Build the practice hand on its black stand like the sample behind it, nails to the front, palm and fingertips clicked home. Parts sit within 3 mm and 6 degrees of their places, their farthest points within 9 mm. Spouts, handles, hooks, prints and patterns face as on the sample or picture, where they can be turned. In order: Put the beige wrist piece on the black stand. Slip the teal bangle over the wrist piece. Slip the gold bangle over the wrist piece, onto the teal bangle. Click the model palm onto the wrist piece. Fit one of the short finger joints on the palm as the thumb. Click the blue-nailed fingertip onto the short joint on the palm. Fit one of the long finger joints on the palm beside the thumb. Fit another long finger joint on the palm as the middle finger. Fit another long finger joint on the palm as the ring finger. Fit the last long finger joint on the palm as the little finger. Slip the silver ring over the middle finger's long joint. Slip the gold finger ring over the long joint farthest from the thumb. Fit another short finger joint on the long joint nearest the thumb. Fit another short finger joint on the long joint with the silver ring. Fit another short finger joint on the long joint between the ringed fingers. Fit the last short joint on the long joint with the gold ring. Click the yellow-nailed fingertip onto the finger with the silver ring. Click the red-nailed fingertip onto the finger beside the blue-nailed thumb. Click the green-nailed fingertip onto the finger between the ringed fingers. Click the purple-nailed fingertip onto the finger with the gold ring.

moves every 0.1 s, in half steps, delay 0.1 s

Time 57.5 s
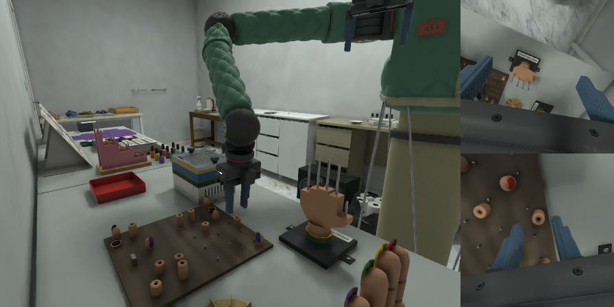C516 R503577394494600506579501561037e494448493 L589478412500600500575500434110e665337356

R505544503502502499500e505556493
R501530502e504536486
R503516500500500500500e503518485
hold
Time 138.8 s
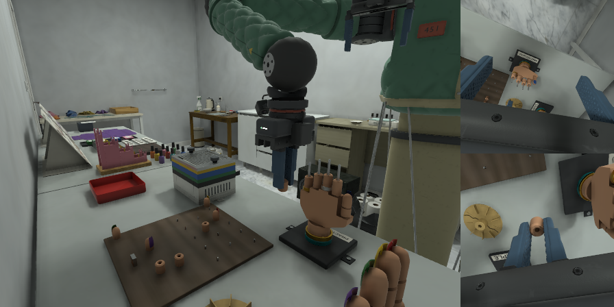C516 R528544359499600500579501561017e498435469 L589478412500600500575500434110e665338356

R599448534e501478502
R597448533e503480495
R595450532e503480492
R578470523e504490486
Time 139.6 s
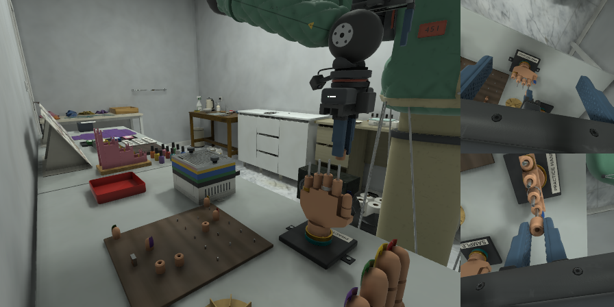C516 R557534369500600500579500561017e499427468 L589478412500600500575500434110e665338356

hold
R504498502
R506498500500500500500
hold
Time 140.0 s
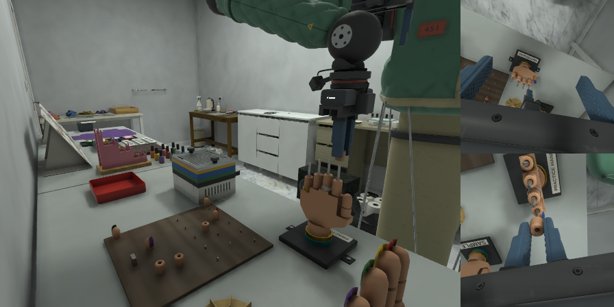C516 R556534369500600500579500561017e499428468 L589478412500600500575500434110e665338356

hold
R503498500
hold
hold
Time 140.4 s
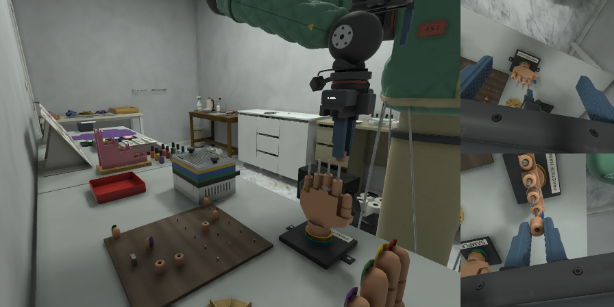C516 R557534369500600500579500561017e499428468 L589478412500600500575500434110e665338356

hold
R503506500
R503514500
R503522500
R502524499
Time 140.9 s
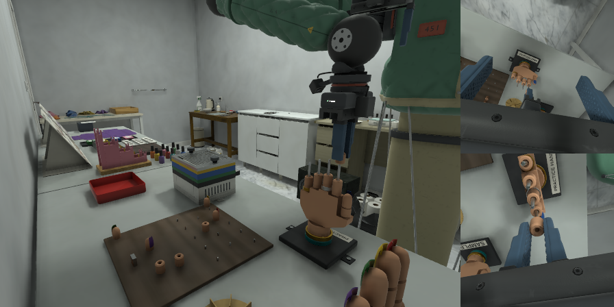C516 R557536369500600500579500561017e499429468 L589478412500600500575500434110e665338356

R503528500
R503530500e499520490
R503524500e499518493
R503514500e499514496
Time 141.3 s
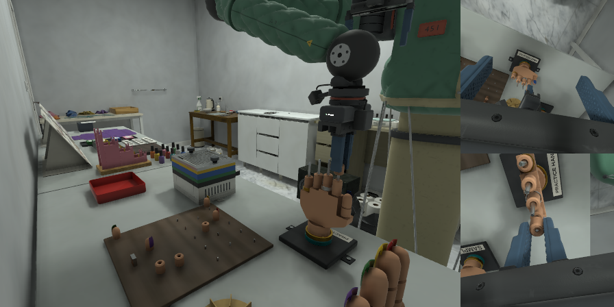C516 R556542369500600500579500562017e499432466 L589478412500600500575500434110e665338356

R504506502e500510494
hold
R503498500
hold
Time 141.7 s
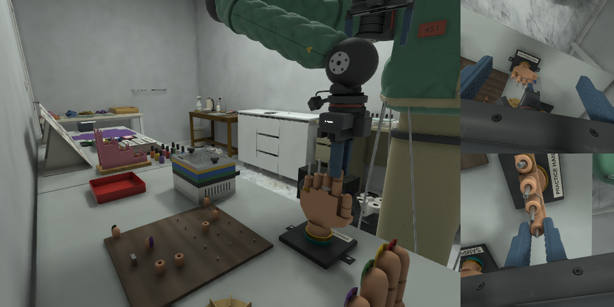C516 R556545369500600500579500561017e499433466 L589478412500600500575500434110e665338356

hold
hold
hold
R501496502
hold
hold
R503498500
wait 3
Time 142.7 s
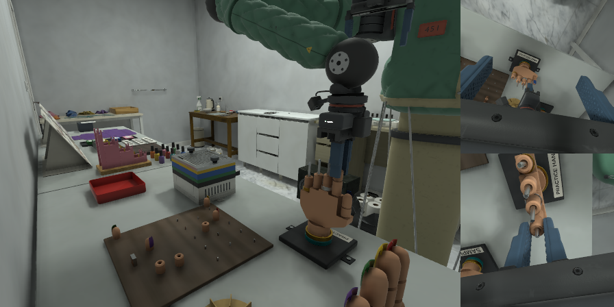C516 R556545369500600500579500561017e499433466 L589478412500600500575500434110e665338356

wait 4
R503498500500500500512
hold
hold
hold
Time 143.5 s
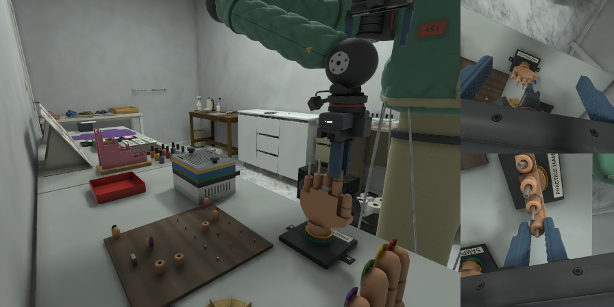C516 R556545369500600500579500561029e499433466 L589478412500600500575500434110e665338356

R503490500
R503468500
R497444500
R475428495
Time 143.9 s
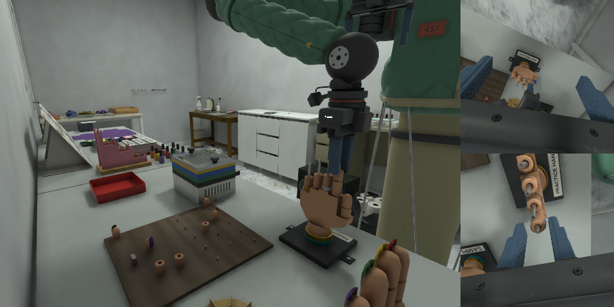C516 R556541369500600500579500561029e499432467 L589478412500600500575500434110e665338356

R448432492e496472529
R422470485e495492525
R406516483e495516515
R399542481500502500500e495534504
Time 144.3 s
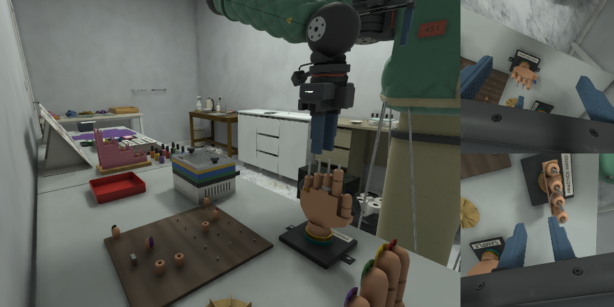C516 R543532367500600500579500562029e498427473 L589478412500600500575500434110e665338356

R398548479e496538501
R401550482498500501500e498538494
R402548484
R404546482
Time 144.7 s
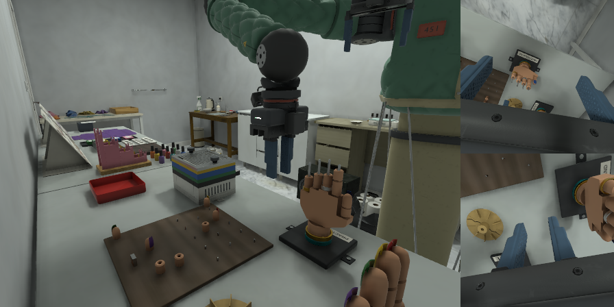C516 R521543362501600500579499561029e497433475 L589478412500600500575500434110e665338356

R402546481
R402550481e504548471
R399550481e506544466
R402546481e508546459
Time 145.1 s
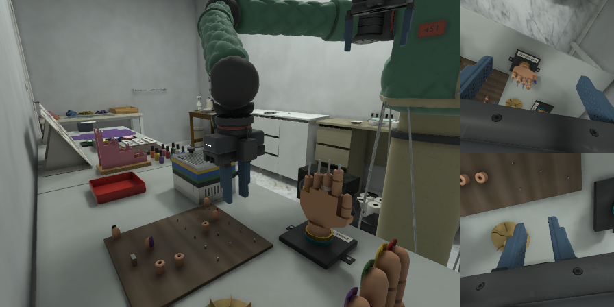C516 R500554358501600500579499561029e497441473 L589478412500600500575500434110e665338356

R401548482e510554460 Le488514489
R399548481e514556454
R402546481
R409552483
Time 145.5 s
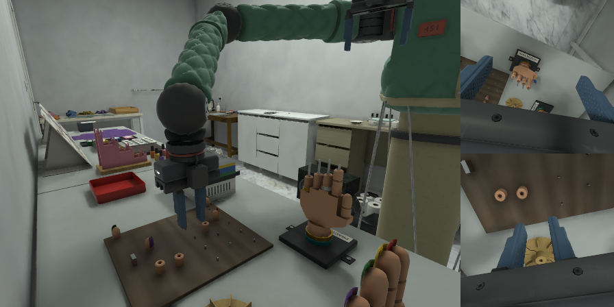C516 R478564354501600500579499561029e498449467 L589478412500600500575500434110e665338356

R422554485
R453550491
R482542494
R499522498
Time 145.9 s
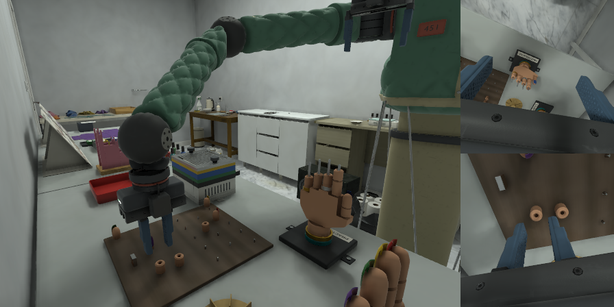C516 R464576352501600500579499561029e501460459 L589478412500600500575500434110e665337357

hold
hold
hold
hold
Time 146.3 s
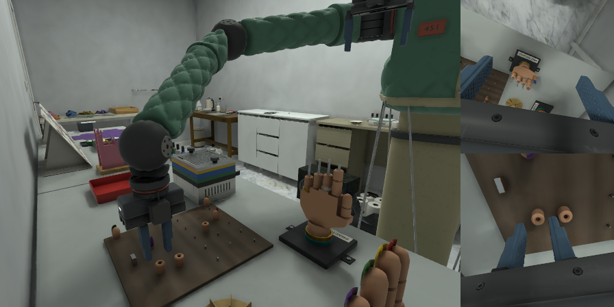C516 R464578351500600500579500561029e502462458 L589478412500600500575500434110e665337357

R503500500e509514474
R504516499
R506530500
R506534500
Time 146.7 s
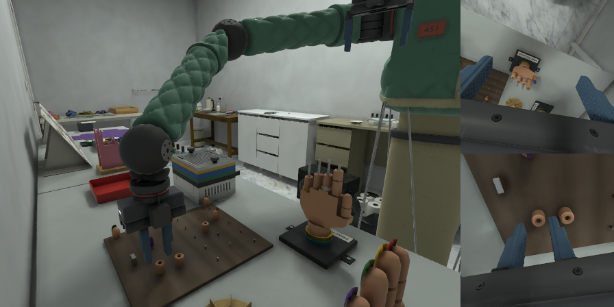C516 R464581351500600500579500561029e502463457 L589478412500600500575500434110e665338356

R503526500501500502500
R503512500
R504502502
hold
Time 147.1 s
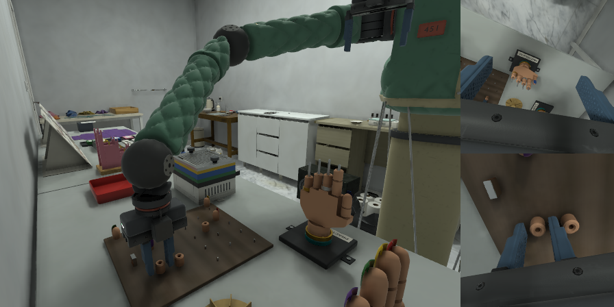C516 R464586351500600500579500561029e504467455 L589478412500600500575500434110e665338357

hold
hold
hold
R503494500
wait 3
R504494502500500500470
hold
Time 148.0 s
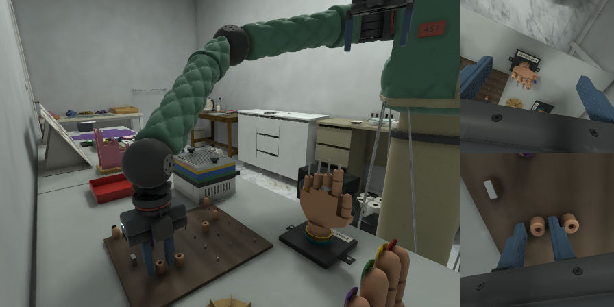C516 R464586351500600500579500561029e503467455 L589478412500600500575500434110e665338356

R503496500
hold
R504484502
R506460500e502492490
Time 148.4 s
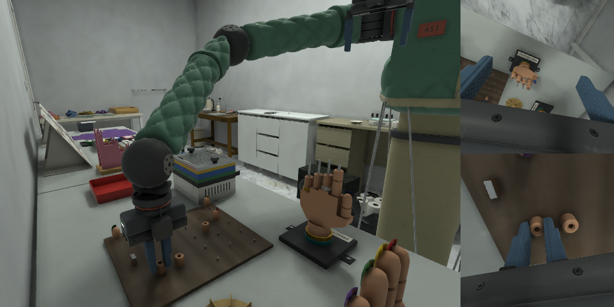C516 R464586351500600500579500561017e503467455 L589478412500600500575500434110e665338357

R514432504e494470502
R531410508e489454515
R554408514e486454527
R575418517e489454530
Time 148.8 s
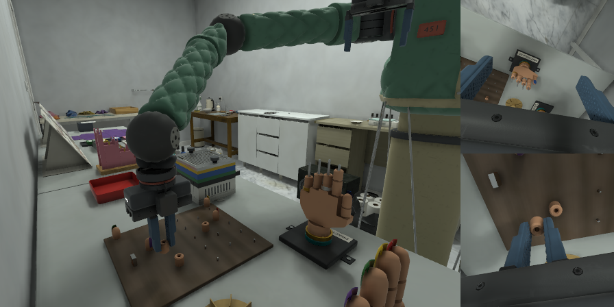C516 R468572352500600500579500561017e501458460 L589478412500600500575500434110e665338357

R590434523e491462529
R596444523e494466524 Le487516488
R603448525e494470521
R603450525e496472520 Le488514489
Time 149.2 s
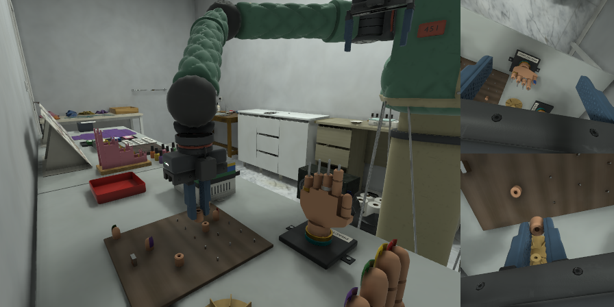C516 R486559357499600500579501561017e497446469 L589478412500600500575500434110e665338356

R606450526e497474515
R603452525e499478508
R606448526e499478508 Le487514488
R603450525e499480508
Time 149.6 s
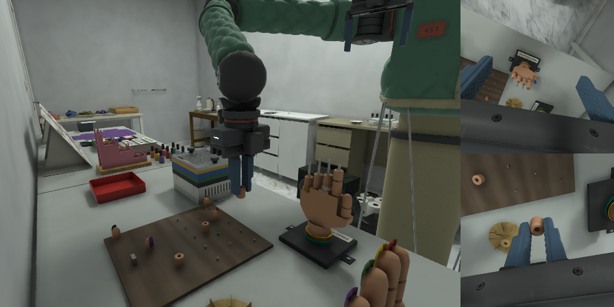C516 R507549362499600500579501561017e496438475 L589478412500600500575500434110e666338356

R603448525e501474502
R603454525
R602450524
R602450524
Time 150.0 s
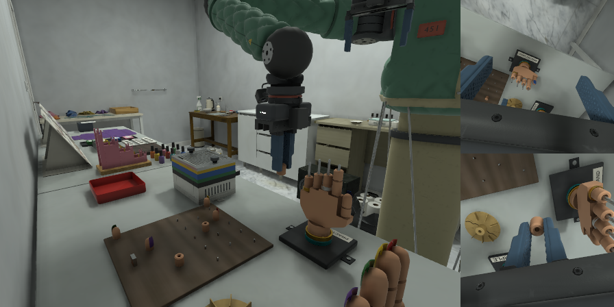C516 R529539368499600500579500561017e496431478 L589478412500600500575500434110e665338356

R602450524e504480489
R598454522e506478482
R579474519e504490480
R550504513e501508483
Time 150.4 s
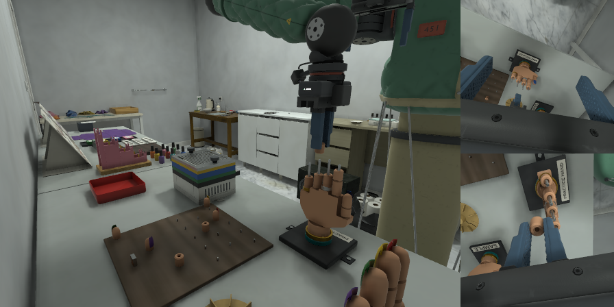C516 R549529373499600500579501561017e497426477 L589478412500600500575500434110e665338356

R524520506e501518483
R510514502
hold
hold
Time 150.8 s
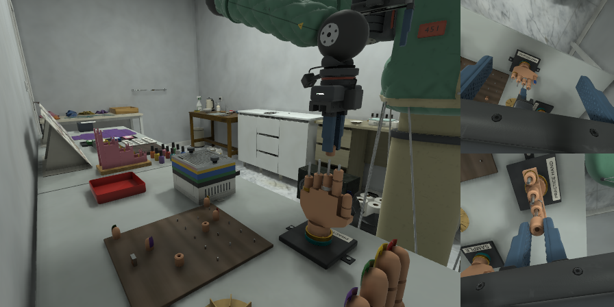C516 R553532374500600500579500561017e498427475 L589478412500600500575500434110e665339356

hold
R504506499
R503516497
R502522499
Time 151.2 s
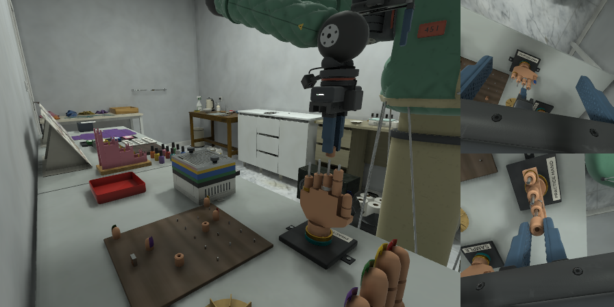C516 R553533374500600500579500561017e498427474 L589478412500600500575500434110e665338356

R502524499
R503530500
R503532500
R503526500497500500500e499518493
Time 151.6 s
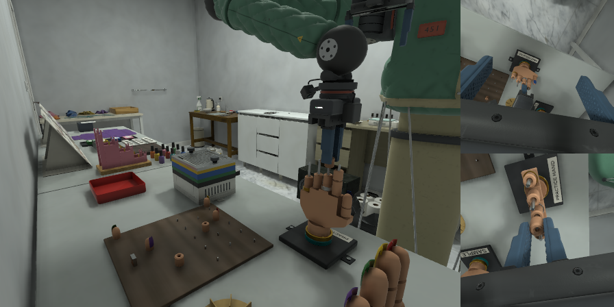C516 R553540373500600500579500561017e497431473 L589478412500600500575500434110e665338356

R504516502
hold
R503500500
hold
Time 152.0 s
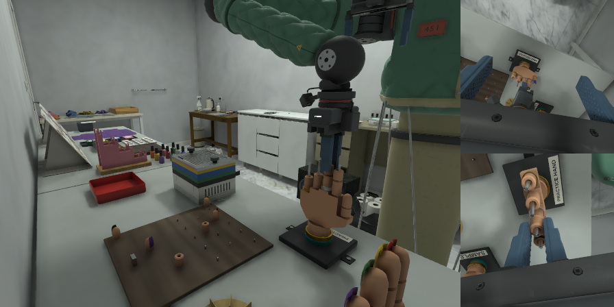C516 R553543373500600499579500561017e497432472 L589478412500600500575500434110e665338356

hold
hold
hold
R503498500501500502514
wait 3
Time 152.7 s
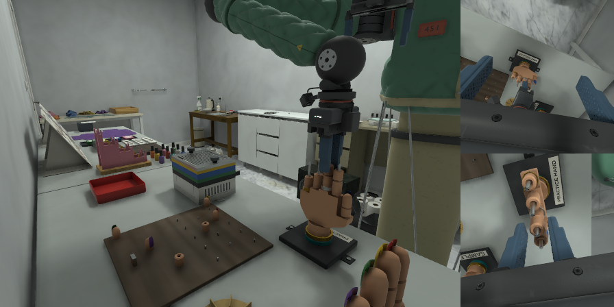C516 R553543373500600500579500561031e497432472 L589478412500600500575500434110e665338356

R504494502
R504474502
R500452500
R483432496
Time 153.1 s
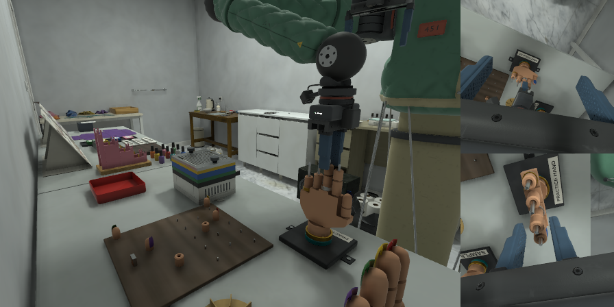C516 R553540373500600500579500561031e497432472 L589478412500600500575500434110e665338356

R464430491e498472525
R437466485e497490521
R416510482e496514511
R411542481e496532501
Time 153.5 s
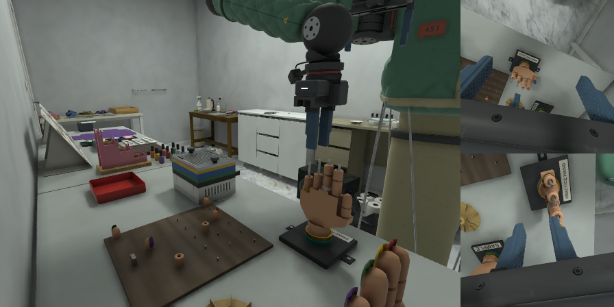C516 R543531371500600500579500561031e497426478 L589478412500600500575500434110e665338356

R409550480e496536498
R412552480e498538488
R415550483e500536484
R415550483
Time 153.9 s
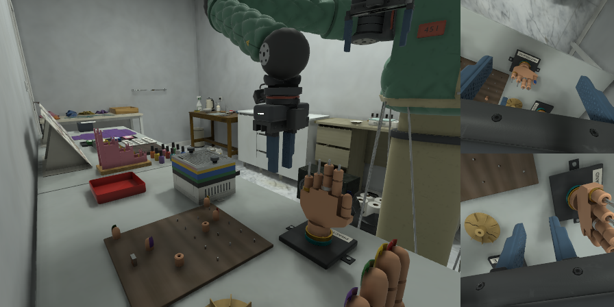C516 R523542367500600500579500561031e496432479 L588478412500600500575500434110e665338356

R416550482
R412550480
R414550482e504542468
R411552481e506544464 Le487514488
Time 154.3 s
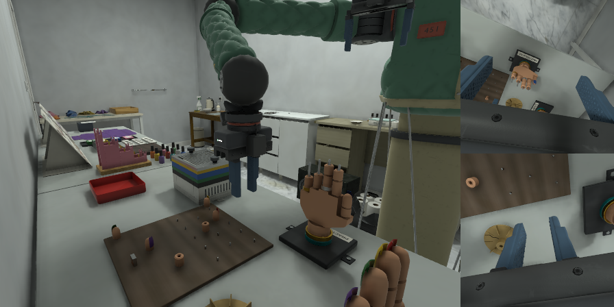C516 R504553363500600500579500561031e496439476 L589478412500600500575500434110e666339356

R412550480e508548459
R412552483e509552458
R414550482
R420552484
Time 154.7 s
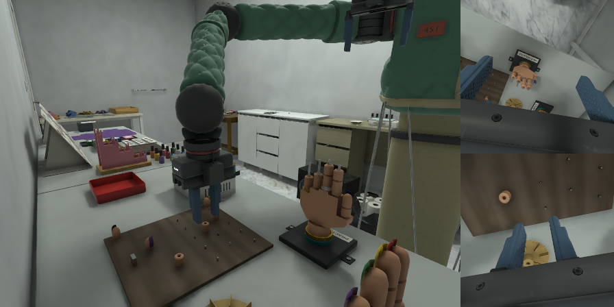C516 R485565359500600500579499561031e497447471 L589478412500600500575500434110e665338356

R435554485
R461550491
R486540496e513544460
R500522500
